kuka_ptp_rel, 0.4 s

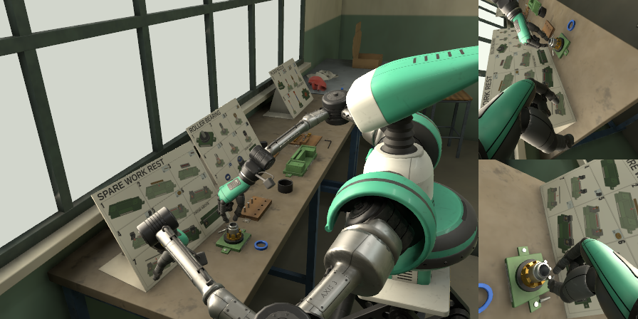R joints 104 45 -111 112 64 -42 32, 499 -61 74, 9 -6 -99, 70 71 2, 4, tips 16 33 124, 16 60 126, 7 44 69, -10 41 61, -21 40 55. L joints 52 74 -41 107 103 -65 -74, 496 283 147, 42 6 -91, -2 100 6, 39, tips 15 -10 125, 15 -83 126, 6 -44 74, -10 -40 66, -22 -39 59. Torso joints 277. Base. Camera -14 896 782, 40 -81 -42, -90 -43 -3

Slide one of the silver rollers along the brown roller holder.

R: PTP_REL {A1 1.68, A2 7.12, A3 -1.16, A4 3.32, A5 -4.82, A6 -6.19, A7 10.89}
R: GRIP(6.7)
R: SET_thumb({thumb_x -0.2, thumb_y -1.1, thumb_z 0.0})
R: SET_index({index_x -0.1, index_y 0.2, index_z 0.0})
R: SET_middle({middle_x 0.0, middle_y -0.8, middle_z 2.9})
R: SET_ring({ring_x 0.0, ring_y -0.1, ring_z 1.5})
R: SET_little({little_x -0.2, little_y -0.1, little_z 1.5})
L: PTP_REL {A1 0.06, A2 -0.08, A3 -0.02, A4 -0.02, A5 -0.08, A6 -0.06, A7 0.07}
L: GRIP(38.6)
